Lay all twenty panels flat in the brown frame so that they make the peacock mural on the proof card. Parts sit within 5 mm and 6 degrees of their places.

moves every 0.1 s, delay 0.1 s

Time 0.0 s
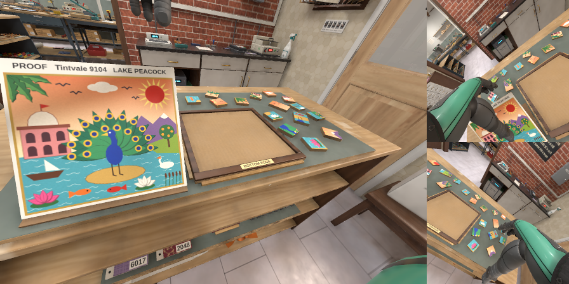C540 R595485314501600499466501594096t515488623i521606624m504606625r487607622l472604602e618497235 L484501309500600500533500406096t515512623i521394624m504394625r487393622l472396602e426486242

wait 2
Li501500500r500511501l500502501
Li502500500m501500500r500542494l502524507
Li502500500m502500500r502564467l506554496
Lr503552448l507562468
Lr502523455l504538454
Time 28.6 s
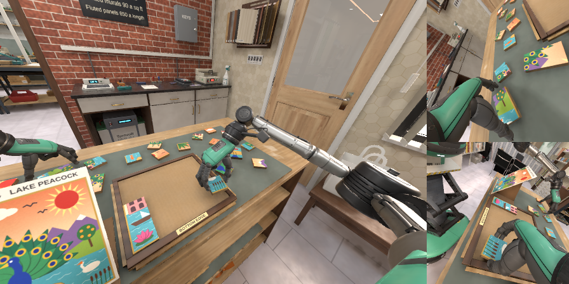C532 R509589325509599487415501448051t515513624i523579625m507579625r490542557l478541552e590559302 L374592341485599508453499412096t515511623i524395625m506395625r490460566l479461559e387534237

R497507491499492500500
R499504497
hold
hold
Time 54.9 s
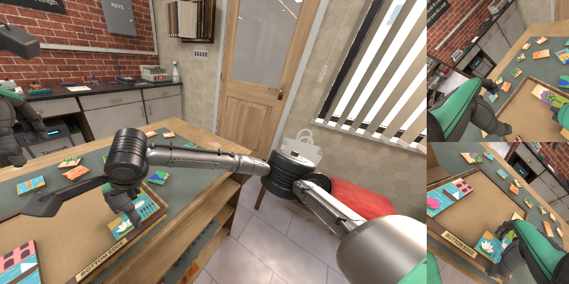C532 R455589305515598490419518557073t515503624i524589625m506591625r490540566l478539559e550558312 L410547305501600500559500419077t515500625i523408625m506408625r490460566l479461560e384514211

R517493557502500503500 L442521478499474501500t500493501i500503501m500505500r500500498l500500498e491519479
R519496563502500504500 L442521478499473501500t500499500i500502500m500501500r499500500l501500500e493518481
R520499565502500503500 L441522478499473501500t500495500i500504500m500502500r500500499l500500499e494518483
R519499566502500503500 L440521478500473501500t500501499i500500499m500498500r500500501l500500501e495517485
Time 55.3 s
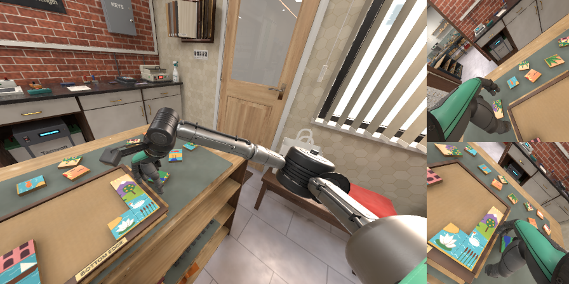C532 R463587330510599493419513557073t515502624i524591625m507591625r490540566l478539559e560557312 L385556296500600500585500448070t515496625i523410625m506411625r490460565l479461559e380522202

R519499565502499503500 L440522477500473500500i500499500e497513488
R519500565503500503500 L441522477499473500500
R520500566503500503500 L441521478499473501500
R519500566502500504500 L440522478499473501500
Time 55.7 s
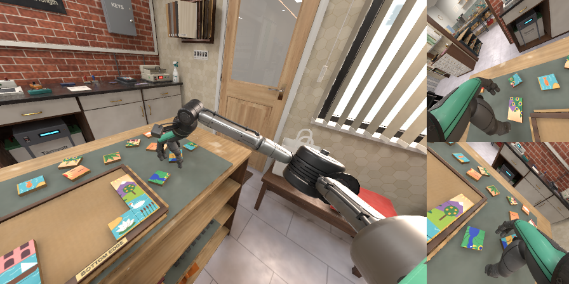C532 R471587358506600495418508556073t515502624i524591625m507591625r490540566l478539559e562556312 L360565287501600500599499484072t515497624i523409625m506409625r490460566l478461560e379528198

R519501565502500504500 L440522478500474501500
R519502563503500503500 L440522478500474501500e499503507
R517504559503500502500 L440521478499473501500e500498512
R514508551503500502500 L441520478500473501500e499500518
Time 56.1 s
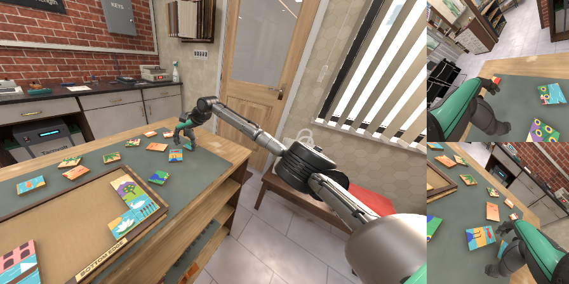C532 R479588385502600498417503556073t515502624i524591625m507591625r490540566l478539559e554553313 L334575278501600500597499523072t515497624i523409625m506409625r490460566l478461560e378529200

R508512532502500502500 L441521478500473501500e499504524
R503513514 L442523478500474501500e500504532
R500508505 L448523481500477502500
R500503501 L456521485500481502500
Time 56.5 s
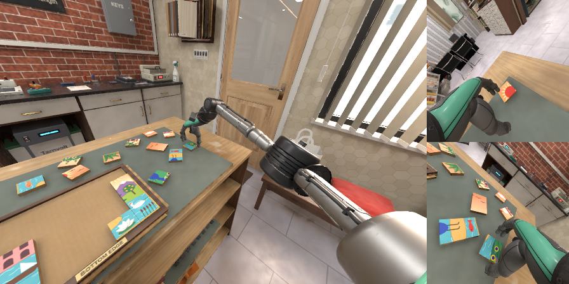C532 R481592394500600499417501556073t515502624i524591625m507591625r490540566l478539559e547551312 L313583270502600500584498554073t515497624i523409625m506409625r490460566l478461560e379530208

L471519490500487501500
L487516496500494501500
L496510500500498501500
hold
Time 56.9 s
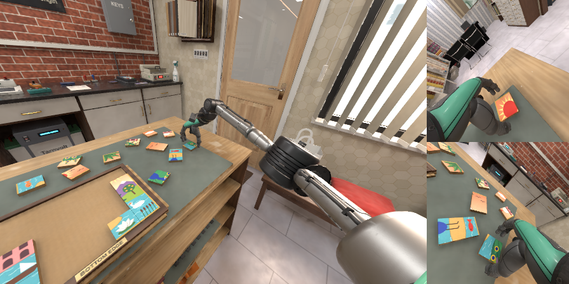C532 R481592394500600499417500556073t515502624i524591625m507591625r490540566l478539559e547552312 L302591266501600500574499567073t515497624i523409625m506409625r490460566l478461560e381535221

hold
hold
hold
L499505499t500496500i500502500m500502500
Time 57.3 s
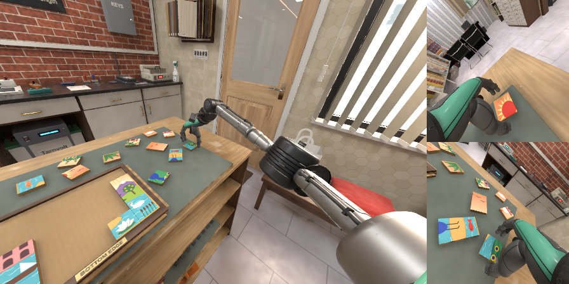C532 R481592394500600499417500556073t515502624i524591625m507591625r490540566l478539559e547552312 L302592266501600500574499567073t515497624i523409625m506409625r490460566l478461560e381535222

L499511499501500500500i500501500m500501500
L499512499t500491500i500504500m500504499r500500498l501499498
L500509499t500498500i500501500m500501500r500500501l501500500
Lt500495500i500503500m500503500r500500499l500500499
